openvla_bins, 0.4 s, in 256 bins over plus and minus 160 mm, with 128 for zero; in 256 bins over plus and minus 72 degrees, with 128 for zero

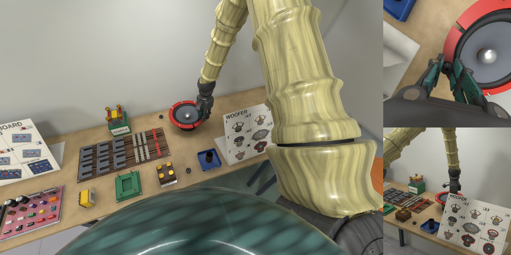R 71 -68 961, 0 61 79, -66 -60 46, 24. Base. Head -19 52. Camera 847, 0 -62 -79

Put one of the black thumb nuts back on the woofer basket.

128 128 128 128 159 168 84 128 128 128 128 128
